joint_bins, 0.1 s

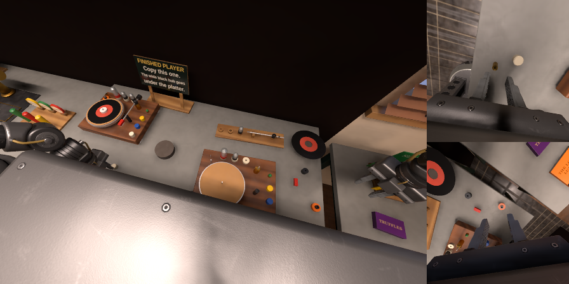R joints 106 72 -117 132 -79 -3 14, 346 -430 252, 0 0 -100, -71 -70 0, 39. L joints 82 90 -134 117 -41 -21 18, 212 534 79, 0 0 -100, 100 2 0, 32. Torso joints 874. Base. Camera 113 17 752, 48 12 -87, 25 -97 0

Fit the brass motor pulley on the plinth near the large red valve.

128 128 128 128 128 128 128 90 124 124 126 124 134 129 126 75 128 128 128 128
